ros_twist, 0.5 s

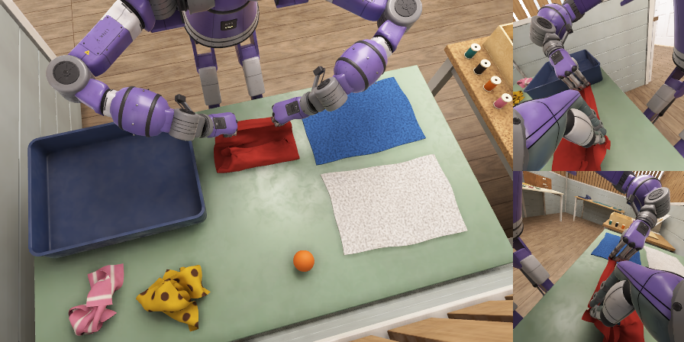R 346 -94 85, -29 0 -96, 1 100 0, 0, tips 15 35 124, 21 46 124, 4 45 124, -13 47 122. L 350 93 86, -30 0 -95, 0 100 0, 0, tips 12 -41 125, 21 -50 125, 3 -49 126, -12 -47 122. Base. Camera 883 -133 1040, -36 10 -93, 25 97 1

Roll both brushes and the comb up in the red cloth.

right_twist: {linear: {x: 0.094, y: -0.008, z: 0.014}, angular: {x: -0.01, y: 0.41, z: -0.04}}
right_gripper: {position: 0.000}
right_thumb: {thumb_x: 0.000, thumb_y: 0.000, thumb_z: 0.000}
right_index: {index_x: 0.000, index_y: 0.000, index_z: 0.000}
right_middle: {middle_x: 0.000, middle_y: 0.000, middle_z: 0.000}
right_ring: {ring_x: 0.000, ring_y: 0.000, ring_z: 0.000}
left_twist: {linear: {x: 0.094, y: -0.009, z: 0.014}, angular: {x: 0.02, y: 0.40, z: 0.03}}
left_gripper: {position: 0.000}
left_thumb: {thumb_x: 0.000, thumb_y: 0.000, thumb_z: 0.000}
left_index: {index_x: 0.000, index_y: 0.000, index_z: 0.000}
left_middle: {middle_x: 0.000, middle_y: 0.000, middle_z: 0.000}
left_ring: {ring_x: 0.000, ring_y: 0.000, ring_z: 0.000}
cmd_vel: {linear: {x: 0.000, y: 0.000}, angular: {z: 0.000}}
